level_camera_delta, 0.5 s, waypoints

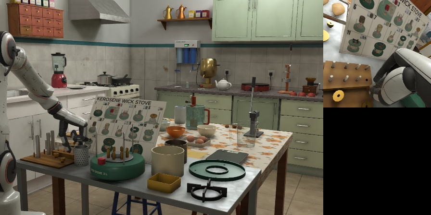R -386 416 1478, -1 100 1, 87 0 49, 7, tips 22 45 177, 22 86 178, 9 62 106, -14 57 94, -30 56 84. Base. Camera 483, 0 15 99, 100 -1 0

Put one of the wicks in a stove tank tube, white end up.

R500503500500500500494t500503500i500496500m500500501r500501499l500500501
